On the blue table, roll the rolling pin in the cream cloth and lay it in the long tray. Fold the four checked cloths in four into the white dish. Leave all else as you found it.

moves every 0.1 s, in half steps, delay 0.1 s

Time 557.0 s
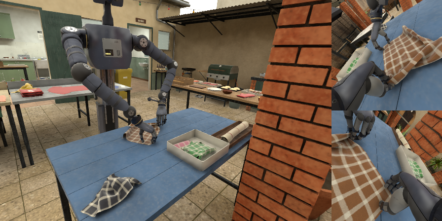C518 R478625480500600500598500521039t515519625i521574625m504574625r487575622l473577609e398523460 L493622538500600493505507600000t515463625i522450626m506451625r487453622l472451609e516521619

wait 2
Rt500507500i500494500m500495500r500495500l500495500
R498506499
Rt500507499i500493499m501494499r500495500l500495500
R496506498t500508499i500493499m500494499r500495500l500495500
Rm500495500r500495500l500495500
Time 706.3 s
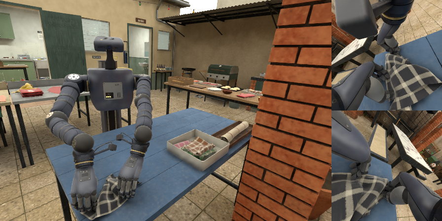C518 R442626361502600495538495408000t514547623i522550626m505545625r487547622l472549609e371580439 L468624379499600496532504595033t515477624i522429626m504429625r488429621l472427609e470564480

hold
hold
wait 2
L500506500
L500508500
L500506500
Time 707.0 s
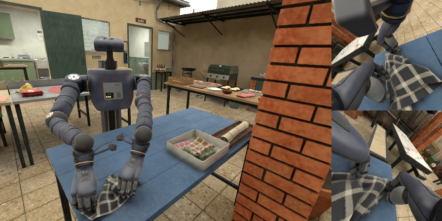C518 R442626361502600495538495408000t514547623i522550626m505545625r487547622l472549609e371580439 L468625379499600496532504595033t515477624i522429626m504429625r488429621l472427609e471564480

hold
hold
Lt500501500
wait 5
L501504498499498502500
L501506498499496502500t500502500
L501508498500494500500
L502510496500494500500
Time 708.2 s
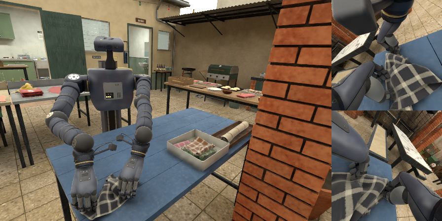C518 R442626361502600495538495408000t514547623i522550626m505545625r487547622l472549609e371580439 L468625379498600496529505596034t515478624i522429626m504429625r488429621l472427609e468565480

Lt500501501
R500512500
hold
L501510498
hold
Lt501501500
hold
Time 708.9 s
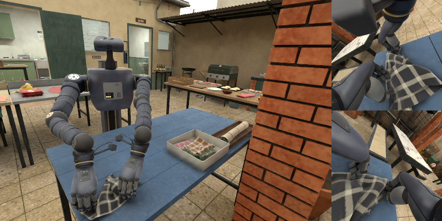C518 R442626361502600495538495408000t514547623i522550626m505545625r487547622l472549609e371580439 L468625379498600496528504596034t515478624i522429626m504429625r488429621l472427609e469565480

L503510499
L505510498498502499500t501500500e517496501
L507510499498504499500e540482502
L508508501e535488500
L504508500499502502500e517498501
hold
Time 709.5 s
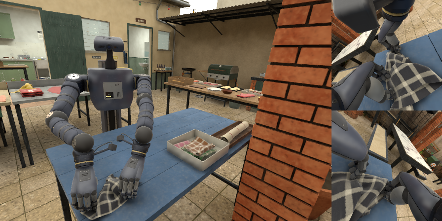C518 R442626361502600495538495408000t514547623i522550626m505545625r487547622l472549609e371580439 L469625379498600495530505595033t517476624i522429626m504429625r488429621l472427609e474562481

Lt498502501
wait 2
Lt497502500
Lt497503500
Lt497503500
Lt497503500
Lt497503500
hold
R500510500
Le511498500
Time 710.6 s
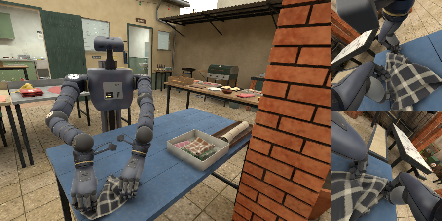C518 R442626361502600495538495408000t514547623i522550626m505545625r487547622l472549609e371580439 L469625379498600495531505595034t515477624i522429626m504429625r488429621l472427609e474562481

Re499510497 L504506500e522494500
R500508500e496516498 Le525496502
Re497520497 Le525498502
Re496524494 Le522504500
Re499514497 Le513504501
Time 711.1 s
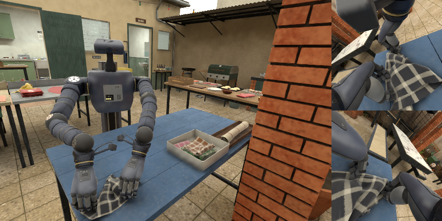C518 R442626361502600495538495408000t514547623i522550626m505545625r487547622l472549609e371583439 L469625379498600495531505595034t514478624i522429626m504429625r488429621l472427609e480561481

R500510500e498520495 L503508499e509504499
Re496526494 Lt499502501e513508501
Re498522495 Le514510502
R500512500
hold
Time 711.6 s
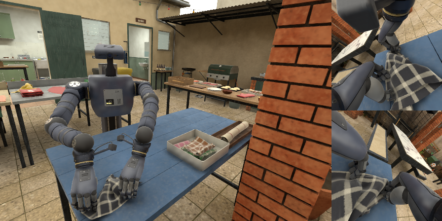C518 R442626361502600495538495408000t515547623i522550626m505545625r487547622l472549609e370588437 L469624379498600495530505595034t515477625i522429626m504429625r488429621l472427609e482562481

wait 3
Lt499503500
hold
L503506497501502498500
L504506495501504498500
L507504494t500502500
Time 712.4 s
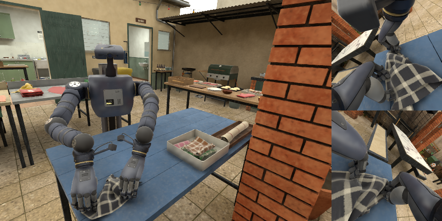C518 R442626361502600495538495408000t514547623i522550626m505545625r487547622l472549609e370588437 L470625379499600496531505595034t514478624i522429626m504429625r488429621l472427609e481563481

L509504495
L511504494
L509504493
L506504496t500499500
L505504498e483520499
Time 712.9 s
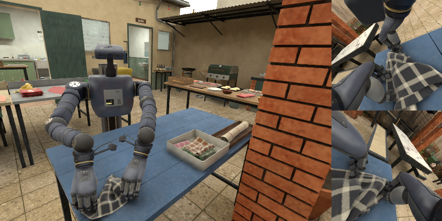C518 R442626361502600495538495408000t514547623i522550626m505545625r487547622l472549609e370588437 L471625378499600496532505595036t515479624i522429626m504429625r488429621l472427609e476567480

Lt500498500e486516496
hold
hold
hold
L501504498500500500500
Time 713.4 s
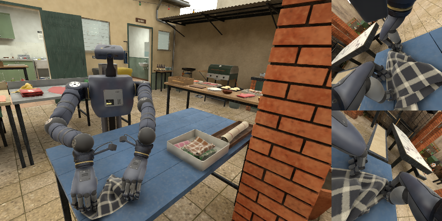C518 R442626361502600495538495408000t514547623i522550626m505545625r487547622l472549609e370588437 L472625378499600496532504595034t515478624i522429626m504429625r488429621l472427609e474569480

L503506499
L502508501500496500500
L502510501
L504510502499496502500
hold
hold
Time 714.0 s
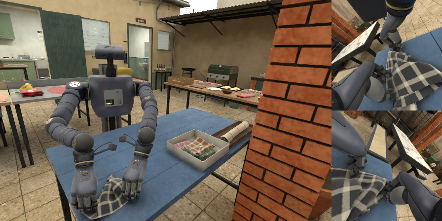C518 R442626361502600495538495408000t515547623i522550626m505545625r487547622l472549609e370588437 L472625379499600496529505596032t515476624i522429626m504429625r488429621l472427609e481567481

Lt500502501
hold
Lt500503501
hold
Lt500504500
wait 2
Lt500504501
Lt500499501i499506500m500504501r500504500l500504500
Lt500497500m500504500l500505500
Lt500496500i500507499m500505500r500505500l500505500
Lt500496500i500507500m500506500r500505500l500505500
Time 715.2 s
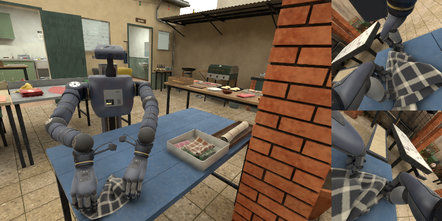C518 R442626361502600495538495408000t515547623i522550626m505545625r487547622l472549609e370588437 L472625379499600496529505596027t515475624i521434626m504432625r488432621l472431609e481567481

Lt500496500i500506500l500505500
Lt500496500i500506500m500505500r500505500l500506500
Lt500495500i500507500m500506500r500504500l500506500
L501508498i500506500m500506500r500505500l500506500
Lt501495500i500507500m500506500r500505500l500506500
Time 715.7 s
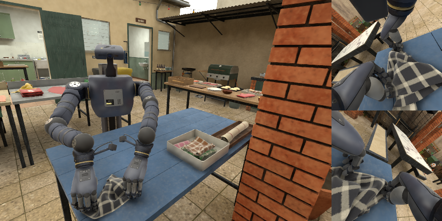C518 R442626361502600495538495408000t515547623i522550626m505545625r487547622l472549609e370588437 L472625379499600496529505596013t514470624i521444626m504441626r488439621l472439609e482567481

L501510498t501495500i500507499m500506500r500505500l500506500
Lt500495500i500507498m500506499r500505500l500506500
Lt500494500m500506500r500505500l500506500
Lt500494500m500505500r500505500l500505500
Lt501493500m500504500r500505500
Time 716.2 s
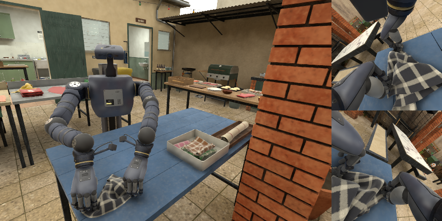C518 R442626361502600495538495408000t515547623i522550626m505545625r487547622l472549609e370588437 L472625379498600495529505596000t514466625i521452625m504450626r488447622l472449610e482567481

Lt501496499i500499500m500501499r500505500
Lt502480493i499508497m500505497
Lt504466485i498517493m501510495
Lt506458476i497523488m502513493
hold
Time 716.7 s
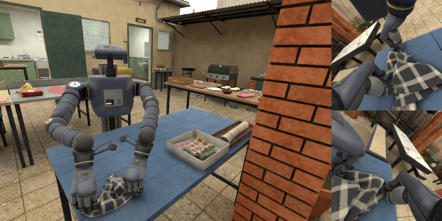C518 R442626361502600495538495408000t515547623i522550626m505545625r487547622l472549609e370588437 L472625379498600495529505596000t514462625i521451625m504452625r488453622l472451610e482567481

L501508498t507459477
L501508498
hold
hold
L500510500
hold
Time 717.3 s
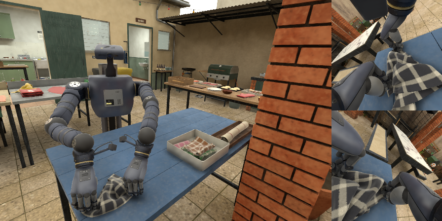C518 R442626361502600495538495408000t515547623i522550626m505545625r487547622l472549609e370588437 L472625379498600495529505595000t513459624i521452625m503453625r488453622l472451610e482567481

hold
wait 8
R498508499 L501508498
R498504499 L500504500
R498498499502498501500 L499496502501496498500
R497488501502496501500 L499488502500494500500
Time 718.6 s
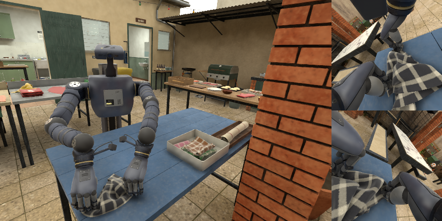C518 R441625361501600496539496408000t515547623i522551626m505545625r487547622l472549609e370588437 L472625379499600496528505596000t513459624i521452625m503453625r488453622l472451610e484566482

R496476500500494500500 L498476506499494502500e529484508
R495468502498492499500 L499468508500490500500e537478511
R492468503499490497500 L498466510498488499500e536472513
R490470502500490500500 L498470510498488499500e528466512
R493472501500490500500 L498474510497488501500
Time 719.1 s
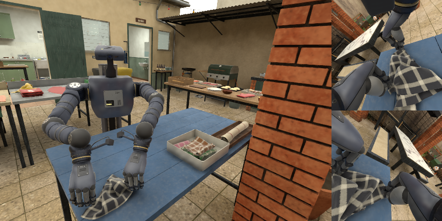C518 R440618362502600495546495411000t515547623i522551626m505545625r487547622l472549609e366585436 L472617381499600494519506598000t513458624i521451625m503453625r488453622l472451610e492559484

R494482504498492499500t500496502i499500500m499505501r500504500l500504500 L498484510499492502500i497523488
R496486500498496499500t500495501m499506501 L500488506500494500500
R497494501500498500500l500503500 L498494504
R498496499t500499499i500497499r500501500
Rt500505498i500495498m500501500 Lm503512493
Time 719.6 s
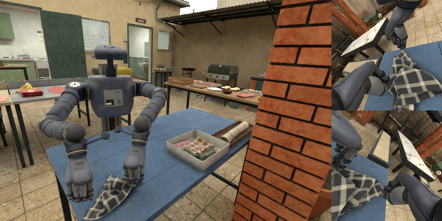C518 R439615362503600495549494413000t514542624i521552626m504550625r487551622l472553609e365584436 L471614382499600494514506599000t513458623i521451625m502452626r488453622l472451610e494555486

Rt500503499i500498499
Rt501504499i500498499 L499500502
Rt501503499
L500500500
hold
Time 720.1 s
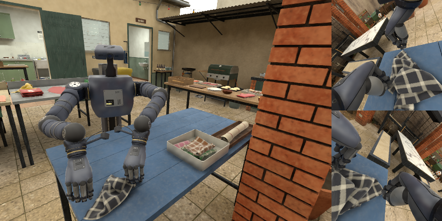C518 R439615362503600495549494413000t514544624i522552626m504551625r487551622l472553609e365584436 L471614382499600494514506599000t513457623i521451625m503452626r488453622l472451610e495554486

hold
R502500501500498500500t500498500i500501500m500502500r500504500l500503500
Rt500488501i501511501m500512501r500508500l499509501
R505498498500496500500t500480501i500518501m500516501r500517500l500517500
R508500497500494500500t500481500i499515499m500512499r500513500l500513500
R510500496500492500500i499510499m500510499r500510500
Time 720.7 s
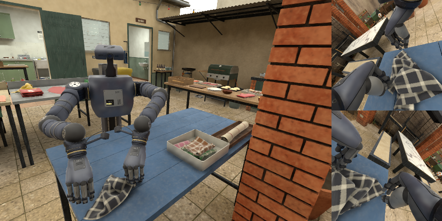C518 R439614361503600495551494414020t514529625i523565627m504563626r487564622l472566610e366584436 L471614382499600494514506599000t513457623i521451625m503452626r488453622l472451610e494555486

R512500497502490501500t500496500r500506500l501505500
R513502495501490503500t501499500
R515502495499490502500t501501500i499500499
R515504495500490500500i499499500
R515506495500490500500
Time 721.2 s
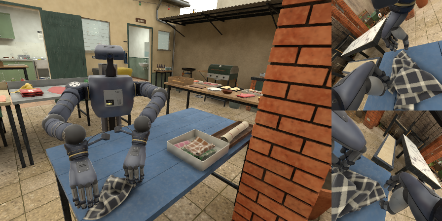C518 R443615360502600496560496420033t515523624i521571625m504571625r487572622l473573610e371582436 L471615382499600494514506599000t513457623i521451625m503452626r488453622l472451610e494555486

R517514496501490503500
R516522498501490503500
R513526499499492502500
R506526500
R504522502
